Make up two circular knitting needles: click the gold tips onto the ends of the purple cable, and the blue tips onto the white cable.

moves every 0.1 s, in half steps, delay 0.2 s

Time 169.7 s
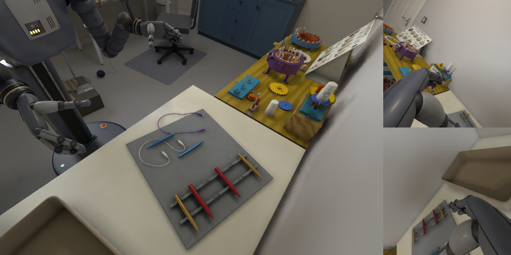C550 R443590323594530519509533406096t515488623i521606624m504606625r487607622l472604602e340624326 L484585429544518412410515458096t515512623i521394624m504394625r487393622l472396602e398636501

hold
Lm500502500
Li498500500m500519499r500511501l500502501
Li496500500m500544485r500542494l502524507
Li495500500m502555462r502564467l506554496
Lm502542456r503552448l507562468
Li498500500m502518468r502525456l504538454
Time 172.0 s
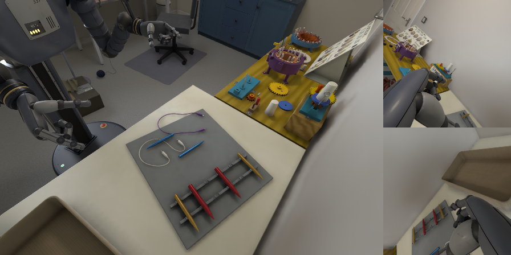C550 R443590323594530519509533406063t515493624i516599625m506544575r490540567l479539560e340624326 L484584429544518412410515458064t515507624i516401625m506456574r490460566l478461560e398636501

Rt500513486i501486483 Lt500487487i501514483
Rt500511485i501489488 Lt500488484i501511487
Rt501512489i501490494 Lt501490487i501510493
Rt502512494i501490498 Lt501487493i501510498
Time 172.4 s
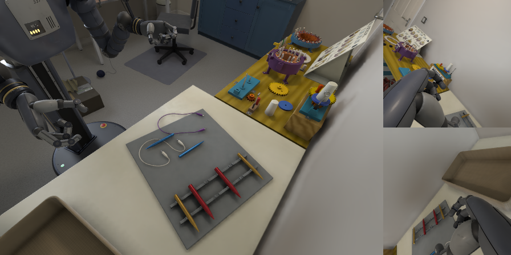C550 R443589323594530519509533406035t515511615i516579611m506544574r490540566l479539559e340624326 L484584429544518412410515458036t515490616i516421611m506456574r490460566l478461560e398636501

R503498505498498501500i501489500 Li501511500
R510494513497494499500t501510499i501495500 Lt501489499i500505500
R516490521494490497500i500495500 Lt501493500i501505500
R522486531489486497500t500505500e515490487 Lt501495500
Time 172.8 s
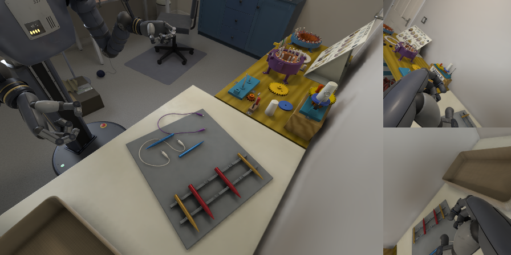C550 R443589324593530520510532406016t517524606i517567608m506544574r490540566l479539559e340624326 L484584429544518412410515458017t517476606i517433608m506456574r490460566l478461560e398636501

R527484542487482498500t499498499i501492497m500500499r500500499l500500499e521484481 Lt500502499i501507498m500500499r500500499l501499499
R532480551485478497500t500496500i500499500m500500501r500500499l500501500e528484480 Lt500504500i500501500m500500501r500499500l501500500
R534478559480474498500t500500499i500497499m500500501l500501500e532482479 Lt500500499i500502499m501500500r500500499
R534478568477472497500t501510497i501493497m500500498r500500498l500500499e534476476 Lt501490497i501508496m500500498r500500498l500500498
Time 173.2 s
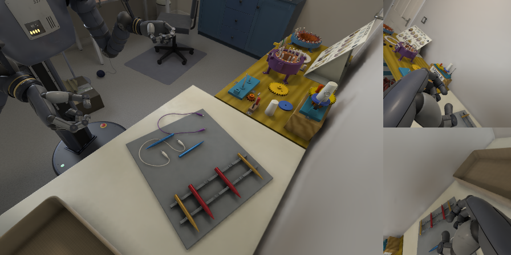C550 R449586332591530528521524405009t517528606i518562607m506543573r490540566l479539559e344622324 L484584429544518412410515458010t517472606i518438607m506457574r490460566l479461559e398636501

R532478576475468496500t500503500i500501500m500501500r500500501l500499500e535472473 Lt500497500i500499500m500499500r500501500l500499500
R531480582470466496500r500500501e537468472 Lt500496499i500503499m500500499r500500499l500500499
R528484585468464496500t500497502m500500502e539464471 Lt500503502i499494503m500500502r500500501l500500501
R523490588465464495500e538458469
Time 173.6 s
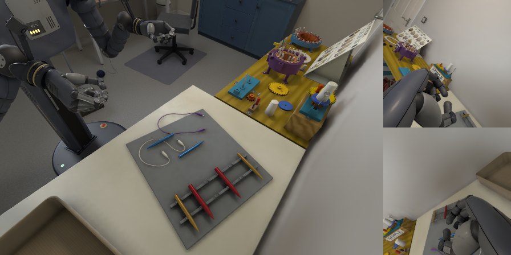C550 R456581348584534542542506410004t517533605i518560606m506544573r490540565l478539559e352618319 L484584429544518412411515458004t518467605i519441606m506456573r490460565l479461559e398636501

R517498590461462497500e537454467 Ll500500501
R511504588460462498500e537448467
R506512582460462498500e535444468
R500522576458462499500e530440469
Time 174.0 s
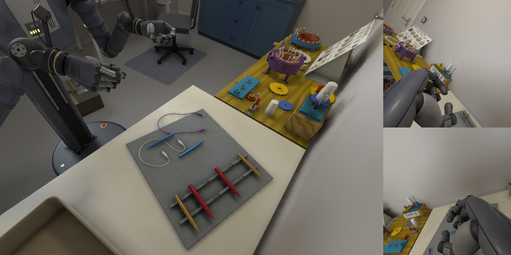C550 R460580367573545552564482426008t517530606i518563607m506543575r490540566l478539559e361609313 L484584429544518412411515458008t518469606i518437608m506456574r490460566l478461559e398636501

R495532567455464498500e526436469
R491540556455466498500e523434471
R487546542454466501500e516432472
R485550530455468503500e513432474
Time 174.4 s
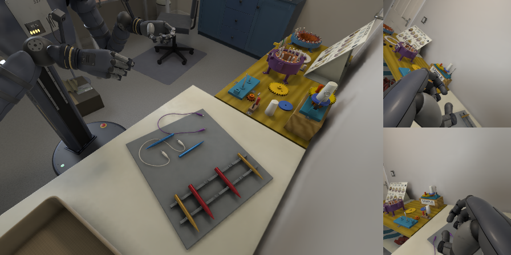C550 R459587383559561552580461455008t517530606i518563607m506543575r490540566l478539559e368597306 L484584429544518412411515458008t518470606i518436608m506456574r490460566l478461559e398636501

R483554514456472504500e509430476
R480558502458474503500e504432479
R481558490461476504500e498434480
R479556480462478506500e496436484
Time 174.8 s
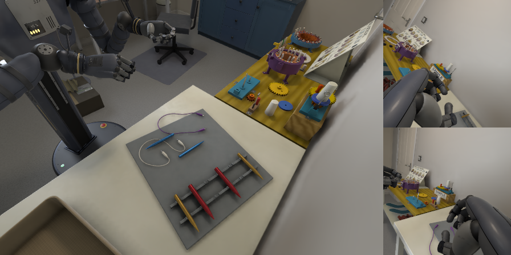C550 R455599388548578541587452489008t517530606i518563607m506543575r490540566l478539559e371582301 L484584429544518412410515458008t518470606i518436608m506456574r490460566l478461559e398636501

R478554473465480506500e491440484
R478550466467482507500e488446486
R477546460469484506500e487444489
R478540457473486506500e486446492
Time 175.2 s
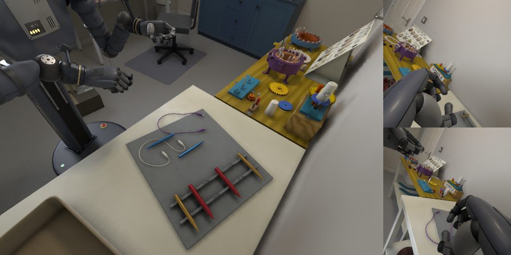C550 R450611383540588525588456516008t517530606i518563607m506543575r490540566l478539559e370569297 L484584429544518412410515458008t518470606i518436608m506456574r490460566l478461559e398636501

R480536456476490507500e484458493
R481532458479492507500e486462496
R480526461481492506500e486462496
R482522464484492504500e484470496
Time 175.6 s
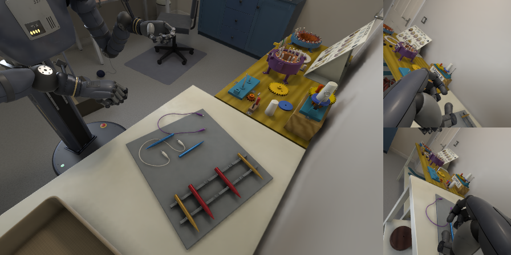C550 R446620373534594510588465532008t517530606i518563607m506543575r490540566l478539559e367559295 L484584429544518412410515458008t518470606i518436608m506456574r490460566l478461559e398636501

R485518469487494505500e487478498
R488514475490496503500e490482499
R490512478492498502500e493484500
R491508484495498503500
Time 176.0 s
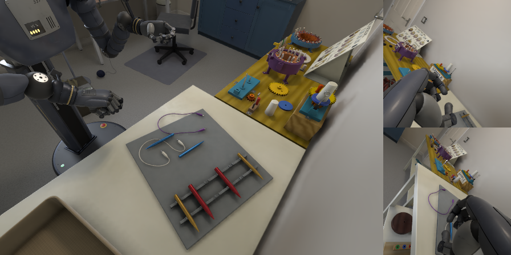C550 R442625365530595501587472540008t517530606i518563607m506543575r490540566l478539559e364552295 L484584429544518412410515458008t518470606i518436608m506456574r490460566l478461559e398636501

R496504493
R499502498498500501500
hold
hold
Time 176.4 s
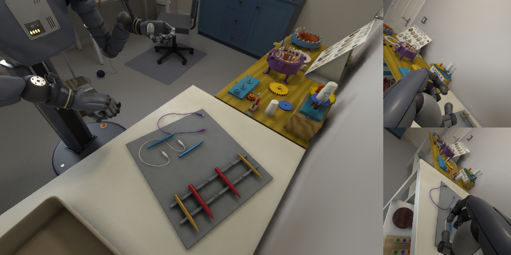C550 R440626362529596499587474542008t517530606i518563607m506543575r490540566l478539559e362550294 L484584429544518412410515458008t518470606i518436608m506456574r490460566l478461559e398636501

hold
L498500497
L496498489500504500500
L493498479500508500500
L488498468501510502500e517498497
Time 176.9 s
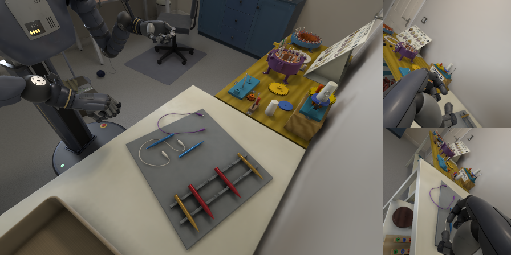C550 R440626362529596498587474542008t517530606i518563607m506543575r490540566l478539559e362550295 L484584428544518412410515458008t518470606i518436608m506456574r490460566l478461559e398636500

L482498453501514502500e524498493
L475498440501518502500e530498492
L467500431503522501500e535496489
L461500423504524502500e540494489
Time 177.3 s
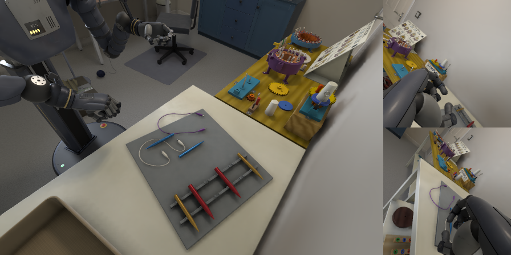C550 R440626362529596498587474542008t517530606i518563607m506543575r490540566l478539559e362550295 L481584421537519409407515465008t518470606i518436608m506456574r490460566l478461559e402636499

L452502419505528501500e546490488
L442506415510530501500e549488488
L434512413512532500500e554486485
L425516414514534501500e557482486
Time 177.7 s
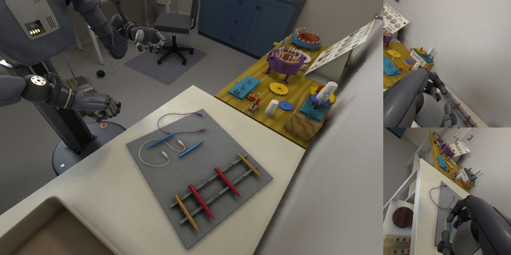C550 R440626362529596498587474542008t517530606i518563607m506543575r490540566l478539559e362550295 L472584405520521404403514482008t518470606i518436608m506456574r490460566l478461559e410635496

L416524417518536499500e558478485
L411534424521536497500e561474486
L407546434526536497500e564472487
L406556445529536495500e564466487
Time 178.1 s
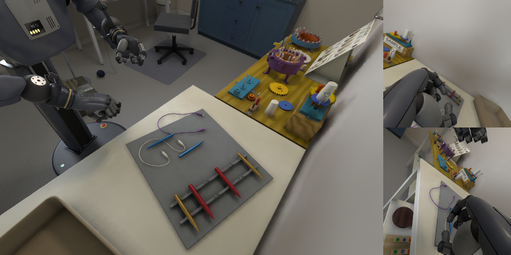C550 R440626362529596498587474542008t517530606i518563607m506543575r490540566l478539559e362550295 L455588386497532405401515508008t518470606i518436608m506456574r490460566l478461559e421631493

L407568459533534493500e562462488
L412580475536532491500e560458489
L422586489538530490500e562454488
L445576497534526483500e568444486
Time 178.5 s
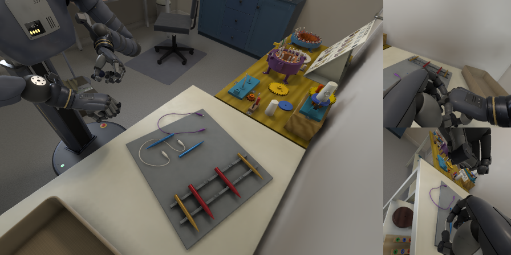C550 R440626362529596498587474542008t517530606i518563607m506543575r490540566l478539559e362550295 L434601374476551418408514536008t518470606i518436608m506456574r490460566l478461559e434625489

L479554500527522475500e574430485
L507534500523518471500e574420485
L524524505519514468500e566416487
L534522508519510468500e560416491
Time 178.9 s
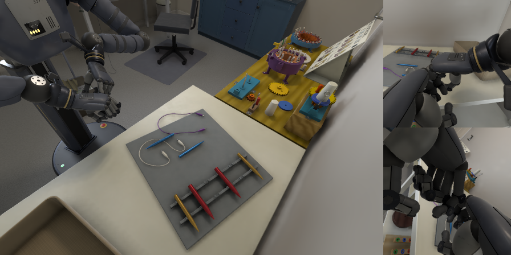C550 R440626362529596498587474542008t517530606i518563607m506543575r490540566l478539559e362550295 L422617373470573438418514556008t518470606i518436608m506456574r490460566l478461559e448613486

L542522513517508469500e552416494
L549520518518506471500e543418498
L555518519517504474500e535420501
L559512522516500475500e529420498
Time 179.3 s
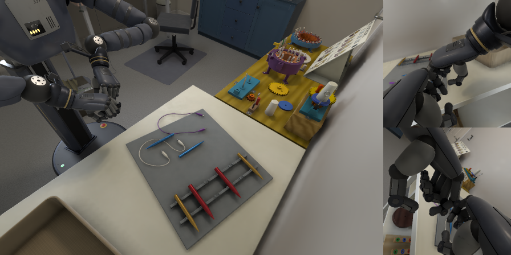C550 R440626362529596498587474542008t517530606i518563607m506543575r490540566l478539559e362550295 L429623375484586451427523565008t518470606i518436608m506456574r490460566l478461559e461595484

L560508524516498475500e523428500
L560506524515498478500e518434503
L557502523512498481500e513440506
L551498521511498482500e510444506
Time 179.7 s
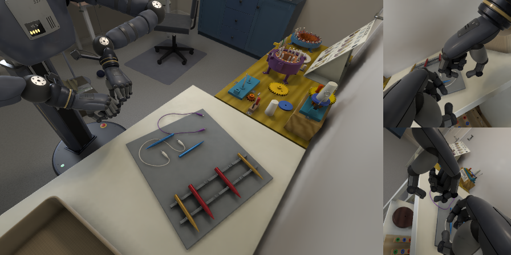C550 R440626362529596498587474542008t517530606i518563607m506543575r490540566l478539559e362550295 L443627380501593462433529568008t518470606i518436608m506456574r490460566l478461559e467579485

L546498520507496484500e506454503
L539498517506496487500e505464504
L531496514507498492500e501472502
L522496510505498493500e502480503
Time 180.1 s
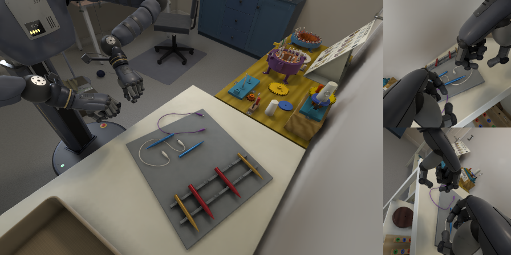C550 R440626362529596498587474542008t517530606i518563607m506543575r490540566l478539559e362550295 L455627385514594469436532569008t518470606i518436608m506456574r490460566l478461559e469567486

L513498506e500490500
Le500496500
hold
hold
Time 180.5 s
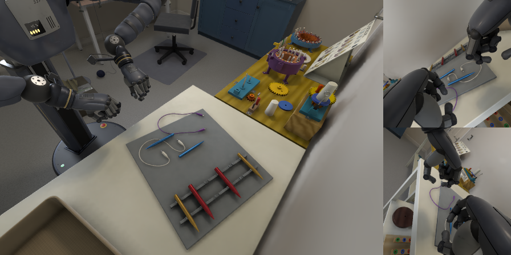C550 R440626362529596498587474542008t517530606i518563607m506543575r490540566l478539559e362550295 L460626388520594473436534569008t518470606i518436608m506456574r490460566l478461559e470563487

hold
hold
B505500499
B515500498
B528500497
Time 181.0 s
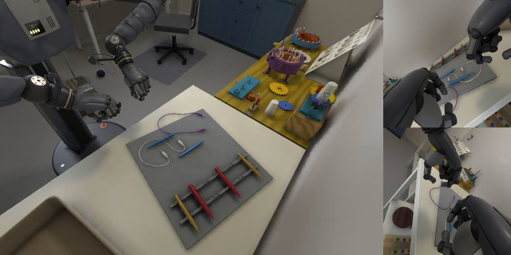C550 R440626362529596498587474542008t517530606i518563607m506543575r490540566l478539559e362550295 L460626388520594473436534569008t518470606i518436608m506456574r490460566l478461559e470563487

B540500496
R507504496 B550500494
B558500493
B563499492
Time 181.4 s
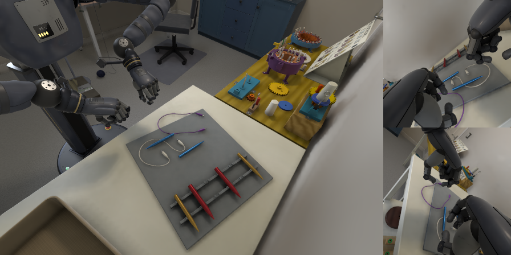C550 R452626356529596498587474541008t517530606i518563607m506543575r490540566l478539559e371550290 L472626382520594472437534570008t518470606i518436608m506456574r490460566l478461559e480563482

B564499492
B563499493
B560500495
B554500495
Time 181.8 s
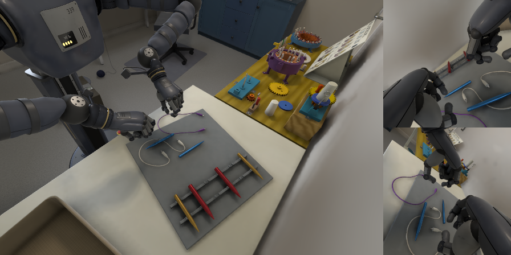C550 R475626342529596497589474539008t517530606i518563607m506543575r490540566l478539559e392550279 L496627367519594472439533572008t518470606i518436608m506456574r490460566l478461559e505563468

B545500495
B534500495
L495496503 B522500497
B510500499
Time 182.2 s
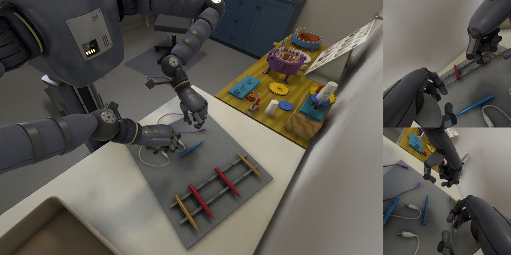C550 R494627331529596497589475537008t517530606i518563607m506543575r490540566l478539559e411550269 L515627356518594472440533573008t518470606i518436608m506456574r490460566l478461559e527563456

hold
hold
hold
hold
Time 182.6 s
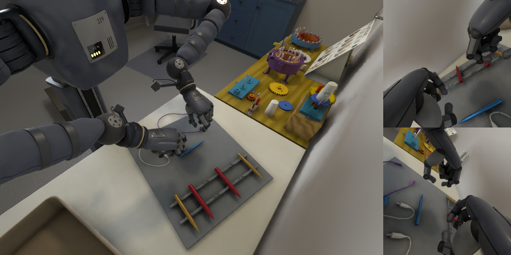C550 R497626329529596497589474537008t517530606i518563607m506543575r490540566l478539559e416550266 L518626354518594472440533573008t518470606i518436608m506456574r490460566l478461559e533563452

hold
hold
hold
R488518507500500504500t500499500i500502500e499518498 L497518502504500502500i500501500
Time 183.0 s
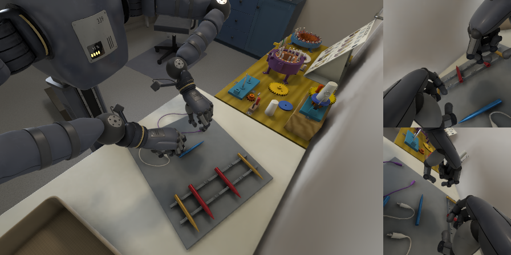C550 R497626329529596497589474537008t517530606i518563607m506543575r490540566l478539559e416550266 L518626354518594472440533573008t518470606i518436608m506456574r490460566l478461559e533563453

R476540511503500510500e496536498 L497540502507500508500
R465560515506498515500e493550495 L494558501511500512500
R460566518505498518500e497546499 L492564502514500513500
R463558516503500514500e503536501 L492556502511502512500
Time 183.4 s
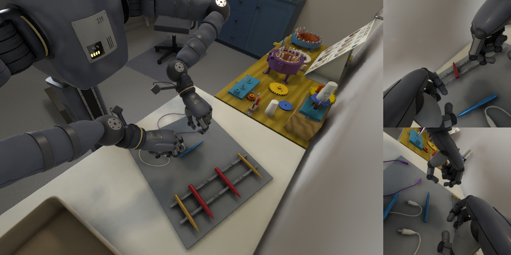C550 R494632331524597498590478537009t517530606i518565607m506543575r490540566l478539559e415554266 L517632355515596475439529574008t518470606i518437608m506456574r490460566l478461559e533564452

R475542512503500510500 L494542501507502508500
R486522508 L498522504505500504500
hold
hold
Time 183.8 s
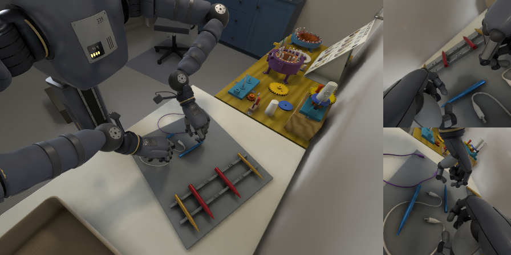C550 R486643334515599501592486537009t517530606i518565607m506543575r490540566l478539559e415562266 L516643355508598482438519576008t518470606i518437608m506456574r490460566l478461559e532568449

R500500500
R500500500501500502500 L500500500
R502502503500500504500
R505504509501500506500
R506506510502498508500
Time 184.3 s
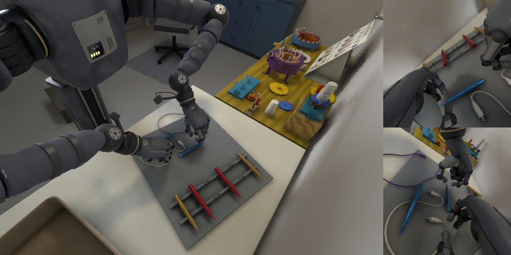C550 R486644335515599502592486537009t517530606i518565607m506543575r490540566l478539559e415562266 L516643356507598483437518576008t518470606i518437608m506456574r490460566l478461559e532568449

R505504509502498508500
R505504509501500506500
R504506507501500506500
R504508507503500505500
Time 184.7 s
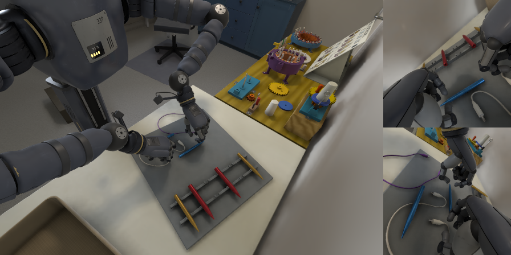C550 R487645336509600503592490538009t517530606i518565607m506543575r490540566l478539559e420561267 L516643356507598483437518576008t518470606i518437608m506456574r490460566l478461559e532568448

R504508507503500505500
R504510507501500506500
R504508507501500506500
R503508505501498506500
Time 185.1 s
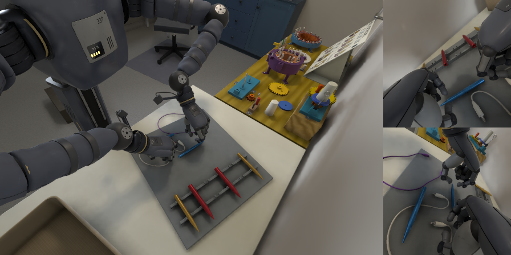C550 R488646338505600504593494537009t517530606i518565607m506543575r490540566l478539559e424560268 L516643356507598483437518576008t518470606i518437608m506456574r490460566l478461559e532568448

R503508505500498504500
R504508507502500503500
R503510505502500503500e503512501
R502512503e501518502
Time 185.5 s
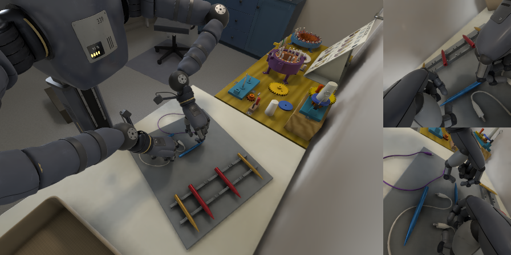C550 R488648339501600505592498538009t517530606i518565607m506543575r490540566l478539559e428559269 L516643356507598483437518576008t518470606i518437608m506456574r490460566l478461559e532568448

R499512503499500503500e504514502
R500510504502500503500
R502510503
R501512502
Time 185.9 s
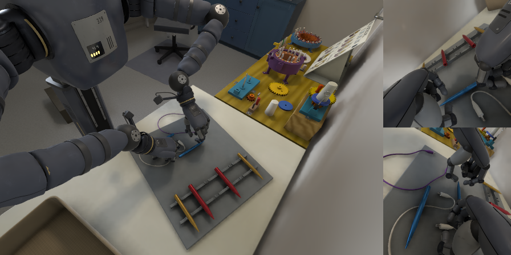C550 R489651340498600506592499538009t517530606i518565607m506543575r490540566l478539559e429562269 L515643356507598483438518576008t518470606i518437608m506456574r490460566l478461559e532569448

R500510500
R500500500
Ri499500501
hold
